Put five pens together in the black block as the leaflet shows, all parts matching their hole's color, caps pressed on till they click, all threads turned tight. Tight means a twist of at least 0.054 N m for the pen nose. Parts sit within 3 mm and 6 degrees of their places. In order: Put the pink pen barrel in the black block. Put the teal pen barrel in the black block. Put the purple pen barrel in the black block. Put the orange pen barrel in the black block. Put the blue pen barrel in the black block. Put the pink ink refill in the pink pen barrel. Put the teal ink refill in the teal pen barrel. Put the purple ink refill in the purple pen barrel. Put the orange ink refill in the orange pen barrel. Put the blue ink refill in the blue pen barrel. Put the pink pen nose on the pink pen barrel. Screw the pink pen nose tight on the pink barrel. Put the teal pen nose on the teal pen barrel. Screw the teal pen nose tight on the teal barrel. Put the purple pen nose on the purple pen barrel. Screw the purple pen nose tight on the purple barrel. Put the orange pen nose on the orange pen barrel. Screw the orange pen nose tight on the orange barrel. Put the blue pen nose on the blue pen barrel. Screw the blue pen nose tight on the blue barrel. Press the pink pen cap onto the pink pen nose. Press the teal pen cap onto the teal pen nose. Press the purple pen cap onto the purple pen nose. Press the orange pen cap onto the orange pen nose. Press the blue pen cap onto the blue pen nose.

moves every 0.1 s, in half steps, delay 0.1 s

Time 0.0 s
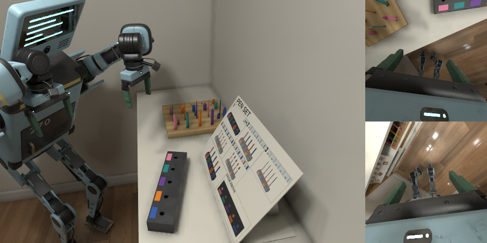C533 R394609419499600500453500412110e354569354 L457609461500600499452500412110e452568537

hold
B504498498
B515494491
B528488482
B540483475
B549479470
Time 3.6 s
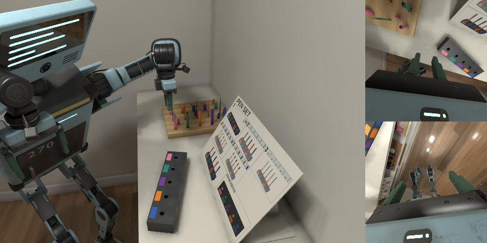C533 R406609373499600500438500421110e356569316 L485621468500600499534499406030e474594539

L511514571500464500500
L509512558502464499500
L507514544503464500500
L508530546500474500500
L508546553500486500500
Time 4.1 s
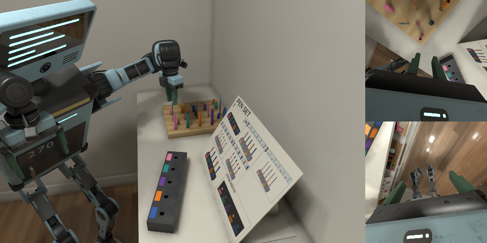C533 R406609372499600500438500421110e356569316 L488626483500600499562499421030e464603550

L506548540
L504542519
L501526504
hold
L500500500
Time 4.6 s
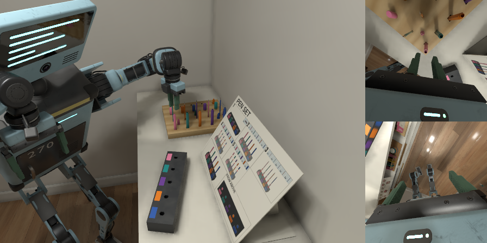C533 R406609373499600500438500421110e356569316 L488634489500600500563500423030e458608554

hold
L500502500
L500514500
L500528500
L500536503
L500540503499498498500
L500540500
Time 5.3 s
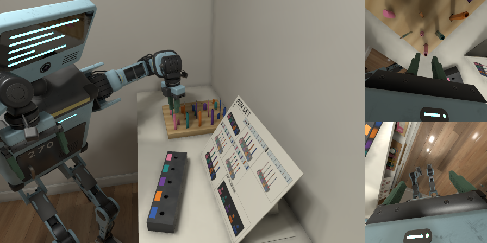C533 R406609373499600500438500421110e356569316 L488641489500600500564500423030e456609556

L500540500
L500536500
L500530500
L500516500
hold
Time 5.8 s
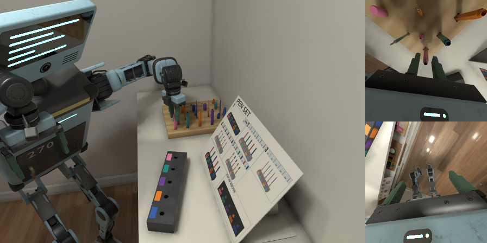C533 R406609373499600500438500421110e356569316 L488650489501600499564499423030e454610557

hold
L500500500500500500470
hold
hold
hold
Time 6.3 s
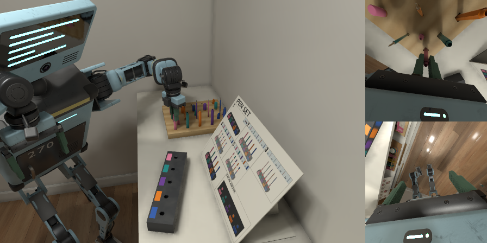C533 R406609373499600500438500421110e356569316 L488650489501600499564499423012e454610557

hold
hold
L500490500
L500478500
L500470500
L499464496
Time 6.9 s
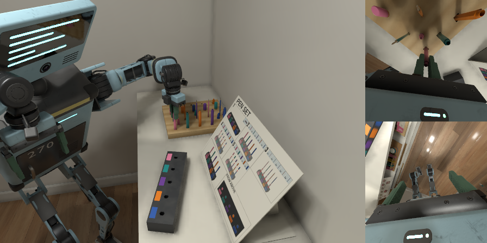C533 R406609373499600500438500421110e356569316 L488646489501600499564499423011e454609557

L500454476500498500500
L502446450500496500500
L502458423501492502500
L504474404501490502500
L504484397500490500500
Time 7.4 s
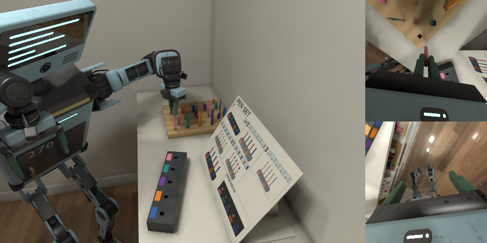C533 R406609373499600500438500421110e356569316 L489635474500600500568500427011e469601545

L501484397500490500500
L501484397500490500500
L503482396499490498500e551462408
L504484397499488498500e542462407
L503486403500488500500e535470410
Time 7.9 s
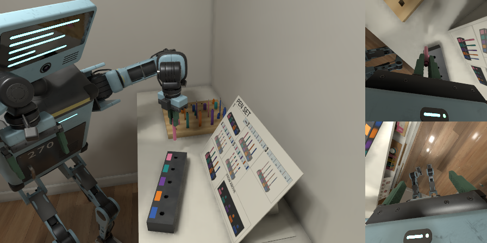C533 R406609373499600500438500421110e356569316 L490631445500600500575500434011e485591521

L502506426500492500500e524486430
L501524453e513498456
L501522477
L501514494
hold
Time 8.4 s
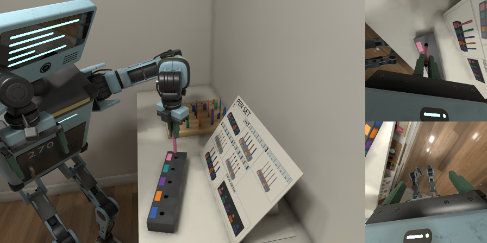C533 R406609373499600500438500421110e356569316 L490634433500600500578500437011e489590510

hold
hold
hold
L500514503498498501500
L501528504497496500500
L502530503497498500500
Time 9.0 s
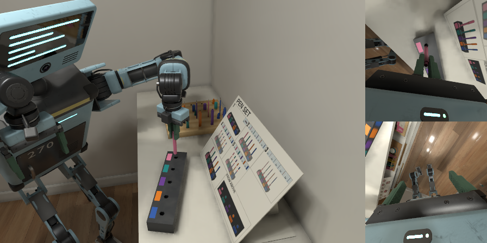C533 R406609373499600500438500421110e356569316 L490637434500600499579500438011e489591511

L501522502
L500518500
L500522500
L500534500
L500542500
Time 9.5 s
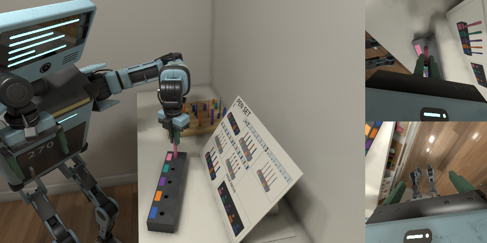C533 R406609373499600500438500421110e356569316 L490644434500600499578499438011e489594512

L500534500
L500522500
L500510500
hold
hold
L500502500500500500519
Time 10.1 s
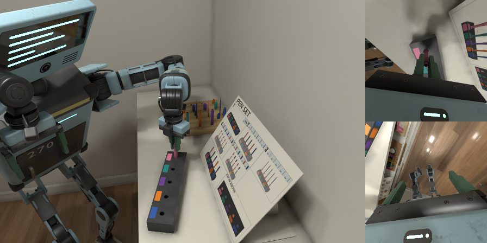C533 R406609373499600500438500421110e356569316 L490649434500600499578499438011e489596512

hold
hold
hold
L500494500
L500482500
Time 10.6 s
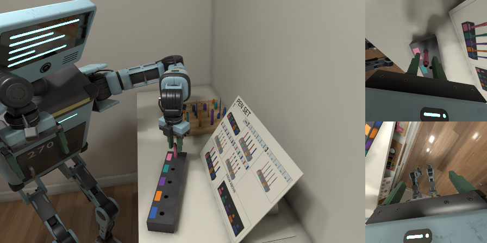C533 R406609373499600500438500421110e356569316 L490650434500600499578499438030e489596512

L500468500
L500454500e497478500
L504446517500502500500e491474516
L510444549500504500500
L516456579500508500500
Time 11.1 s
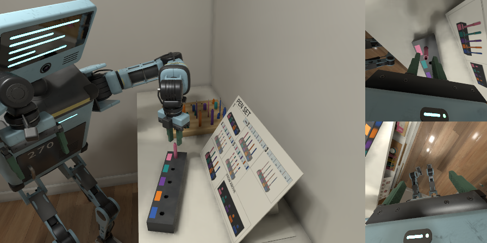C533 R406609372499600500438500421110e356569316 L491638437500600499578499437030e487592516

L522476597500510500500
L525488605501510502500
L524492608503510500500
L524492608502512499500
L524492608500512500500
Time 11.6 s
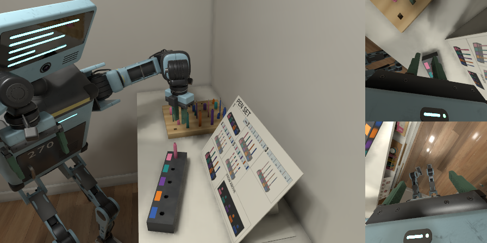C533 R406609373499600500438500421110e356569316 L496633461500600499572499431030e478597535

L526494606500512500500
L526498606502512499500
L519510587502510499500
L511526551
L505528521
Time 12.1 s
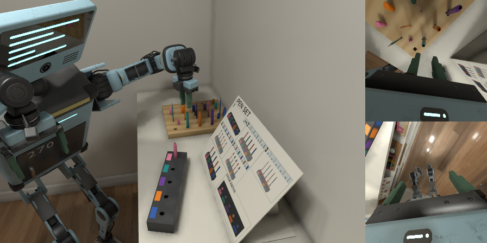C533 R406609373499600500438500421110e356569316 L502633491501600498564498423030e461605552

L502516506
hold
hold
hold
L500518497501500502500
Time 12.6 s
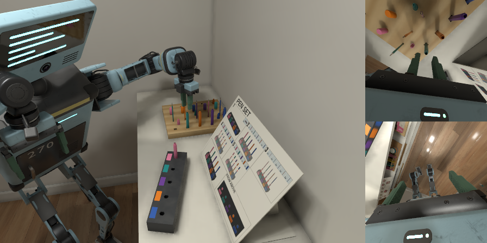C533 R406609373499600500438500421110e356569316 L503636492501600499564499423030e460605553

L500536497
Re500500500 L500544500e493512505
L501546502
L500542500
L500538500
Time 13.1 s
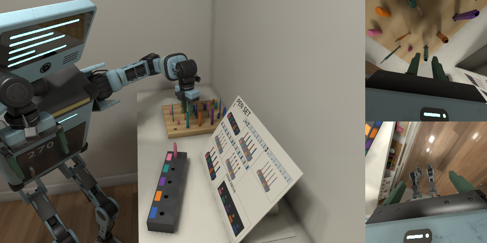C533 R406609373499600500438500421110e356569316 L503648492500600500564500423030e459607554

L500522500
hold
hold
L500498500500500500470
hold
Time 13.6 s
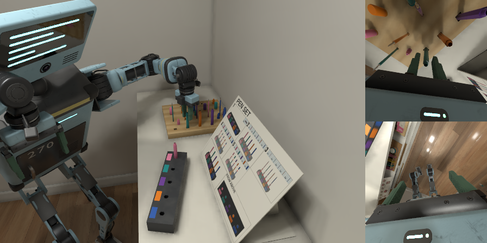C533 R406609373499600500438500421110e356569316 L503650492500600500564500423028e459607554

hold
hold
hold
hold
L500490500
L500480500
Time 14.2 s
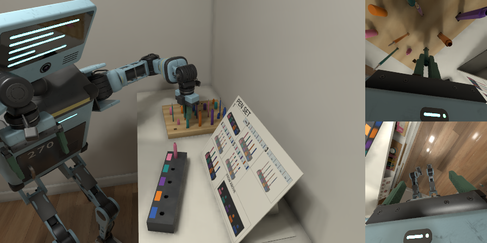C533 R406609373499600500438500421110e356569316 L503649492500600500564500423011e459607554

L500470500
L497464495
L485456479500498500500
L472452456500496500500
L457464435500494500500
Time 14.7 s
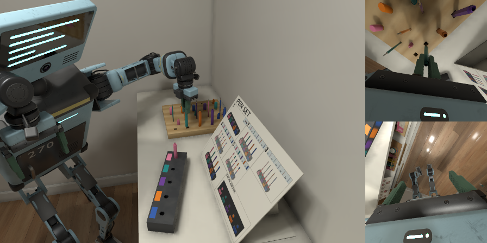C533 R406609373499600500438500421110e356569316 L500639487501600499565499424011e462605552

L447480420500494500500
L444490413500494500500
L447492410500492500500
L456492406500492503500e552466434
L466490402500492503500
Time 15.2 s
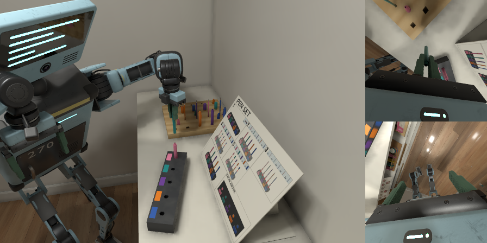C533 R406609373499600500438500421110e356569316 L486635463500600500570500429011e475598538

L480488399500492500500
L491492396497492500500
L504492397497492500500
L511490397498492501500e532470399
L515490396498492501500e524472402
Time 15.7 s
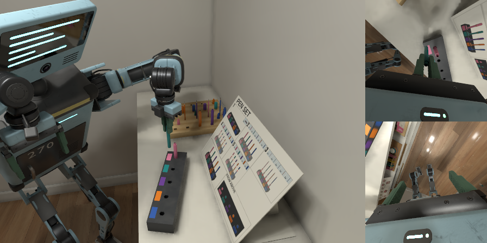C533 R406609373499600500438500421110e356569316 L484632435499600500575500434011e488589512

L517494402499492498500e518480407
L514512426e511492429
L510526451499498498500e507506458
L505526479e505512482
L502514496e502506499
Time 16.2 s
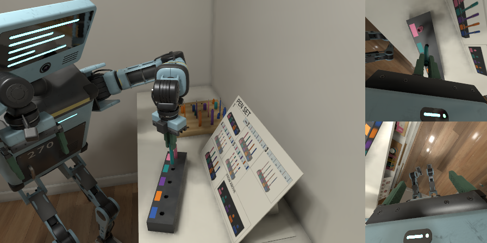C533 R406609373499600500438500421110e356569316 L487635418500600500578500438011e491587496

hold
L500502500
hold
L500500500
hold
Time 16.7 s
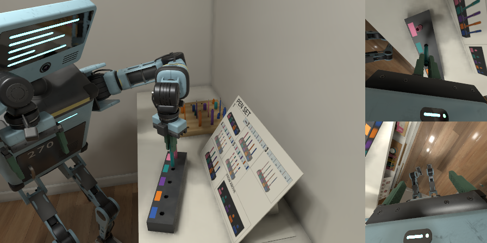C533 R406609373499600500438500421110e356569316 L487636418500600499578500437011e491588495

hold
hold
L500500503
hold
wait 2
L500510497
